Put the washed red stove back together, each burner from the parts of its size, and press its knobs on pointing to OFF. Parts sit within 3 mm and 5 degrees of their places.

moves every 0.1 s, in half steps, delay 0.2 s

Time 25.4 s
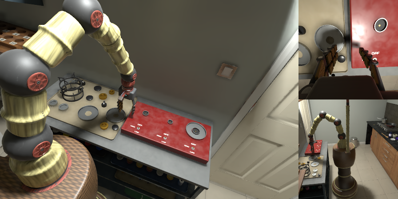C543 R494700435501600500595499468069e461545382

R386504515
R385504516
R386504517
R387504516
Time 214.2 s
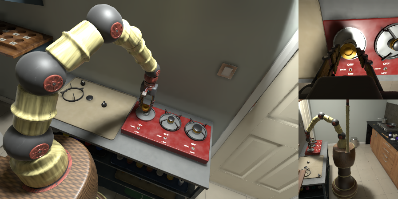C543 R525694443499600500595501468050e476552384

R497494499
hold
hold
hold
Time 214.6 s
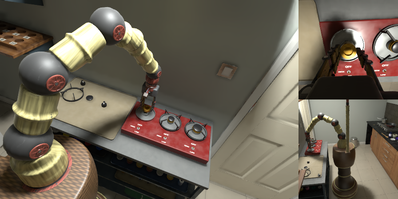C543 R526696443500600500595500468050e477553385

R496496500
R493496499
hold
hold
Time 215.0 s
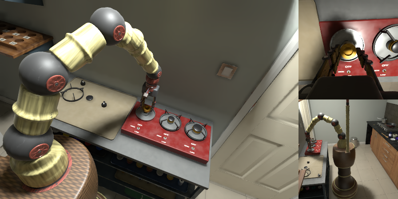C543 R526696443500600500595500468050e477554385

R497494499
hold
R497500499
R497512499
R497520499
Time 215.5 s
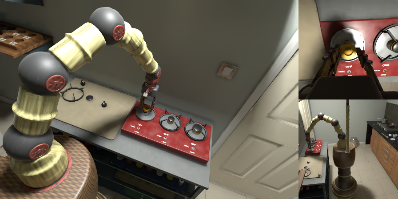C543 R526696443500600500595500468050e477553385

R497518499
R497512499
R496508497
R496504497
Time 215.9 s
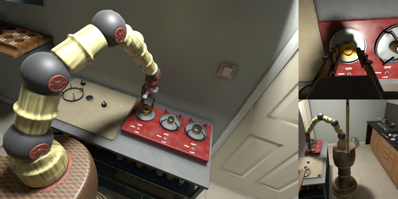C543 R526700443500600499595500468050e478556387

R497500499
hold
hold
R497498499503500501513
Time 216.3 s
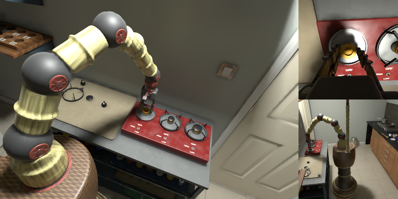C543 R526702443500600499595500468050e478557387

hold
R498498496500500500500
hold
hold
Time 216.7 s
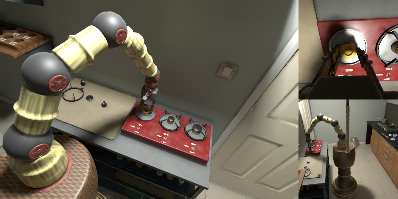C543 R526702443500600500595500468050e478557387

hold
hold
hold
R497486499
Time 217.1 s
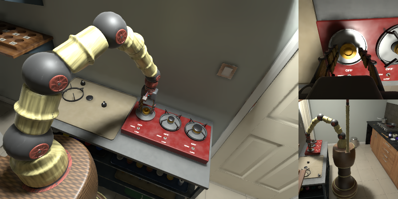C543 R526702443500600500595500468063e478557387

R497470499
R487448505
R469432509500500500503
R440440519500500500503
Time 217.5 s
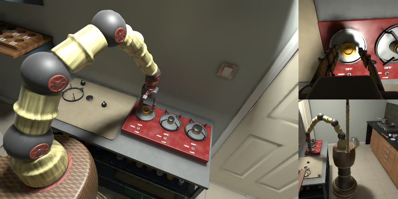C543 R526699443500600500595500468063e478556386

R413468528500498500503
R396498534500496500503
R393512541500496500500
R392516539499496503500
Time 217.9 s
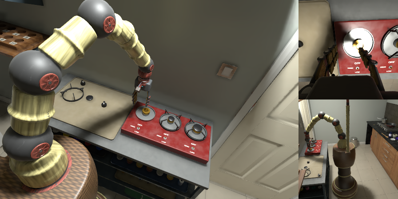C543 R513690447500600500595500469066e469548385

R393516536501496502500
R394516533501494502500
R392518534501494502500
R394516538
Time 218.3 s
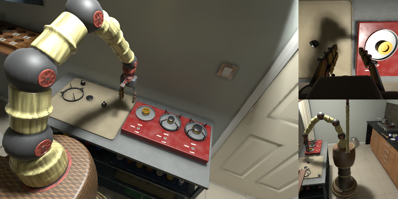C543 R491694456501600500596499472066e459548390

R394518538501496502500
R395516537501494502500
R395518535501494502500
R395516535501494502500
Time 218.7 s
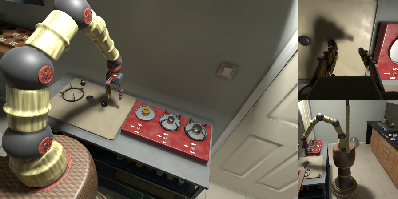C543 R469698463501600499597499475066e449550395

R395518535
R397518536501496502500
R397522536501496502500
R403524533
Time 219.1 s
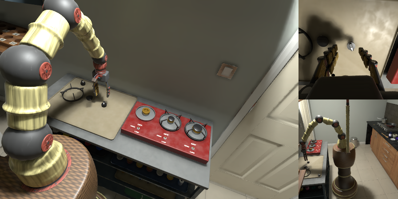C543 R447702471501600499598499478066e438553401

R412524531504498503500
R433524523
R459522512501498502500
R482516505
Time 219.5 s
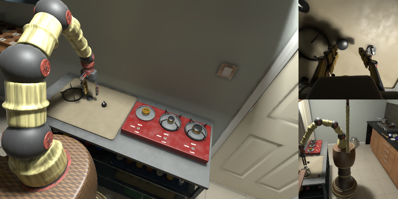C543 R428708478501600500598499480066e428559407

R496506502
hold
hold
hold
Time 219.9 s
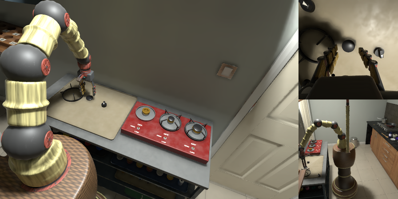C543 R424711480500600499598500481066e425562410

hold
R503498496
R505496497
hold
hold
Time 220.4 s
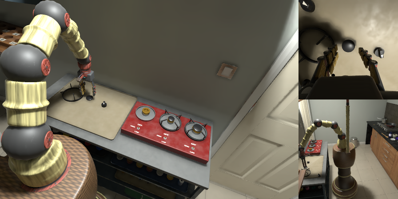C543 R424711479500600500598500481066e425562410

hold
R501510497
R500522500
R500536500
R500536500
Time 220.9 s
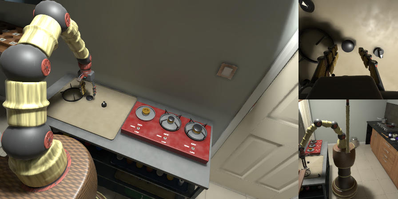C543 R425712480500600500598500481066e425563410

R501530497
R501518497503500501473
R501506497
R502502495
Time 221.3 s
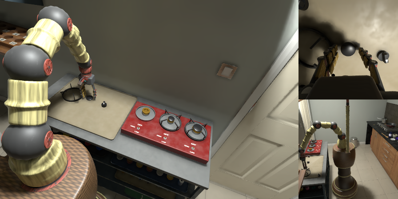C543 R424720480500600499598500481066e425568414

R503498496500500500500
hold
hold
R501498497
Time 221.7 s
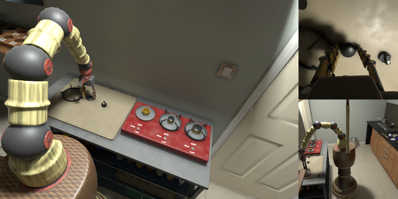C543 R424721480500600500598500481057e425569414

hold
hold
R501480497
R506462495
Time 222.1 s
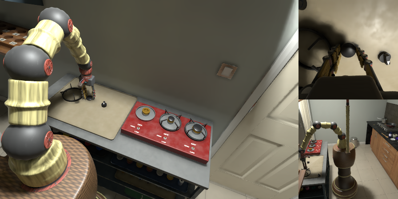C543 R425721480500600500598500481048e425569414

R529444487
R558440477
R583444469500502500500
R596454465
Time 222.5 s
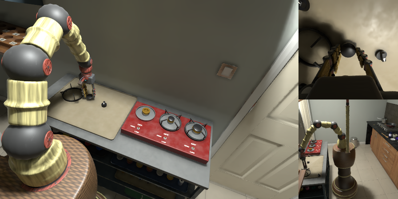C543 R426715479500600500598500481048e426564411

R601464460499504498500
R603468459499504498500
R603470459499506498500
R605472459
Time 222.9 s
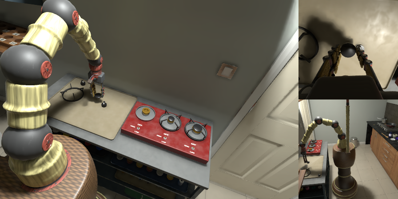C543 R445706472499600501598501479048e436556404

R605474460499504498500
R605474460499506498500
R605474460499506498500
R605474460499506498500
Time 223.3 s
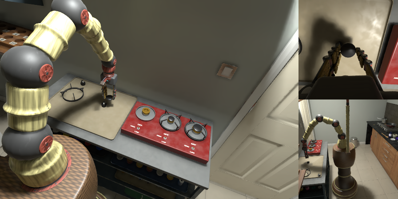C543 R466701465500600501597501476048e447552398

R605474460
R605474460499504498500
R605474460499506498500
R605474460
